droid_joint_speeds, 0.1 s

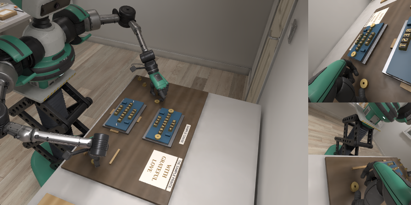R joints 91 60 -96 82 124 -93 -116, 444 -296 36, -2 3 -100, -70 71 4, 21, tips 16 22 106, 17 72 107, 6 43 74, -10 40 66, -22 39 60. L joints 97 58 -104 108 64 -39 31, 542 156 35, 3 -1 -100, -85 52 -3, 21, tips 17 -21 106, 17 -72 108, 6 -44 74, -10 -40 66, -22 -39 59. Torso joints 215. Base. Camera 859 -797 832, -26 73 -63, 93 36 3

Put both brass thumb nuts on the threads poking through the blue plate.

[-0.01, -0.01, 0.00, -0.02, 0.00, 0.00, -0.02, 0.78, 0.000, 0.000, 0.000, 0.000, 0.000, 0.000, 0.000, 0.000, 0.000, 0.000, 0.000, 0.000, 0.000, 0.000, 0.000, -0.01, -0.03, 0.00, -0.02, -0.02, 0.00, 0.03, 0.78, 0.000, 0.000, 0.000, 0.000, 0.000, 0.000, 0.000, 0.000, 0.000, 0.000, 0.000, 0.000, 0.000, 0.000, 0.000, 0.000, 0.000, 0.000, 0.00]
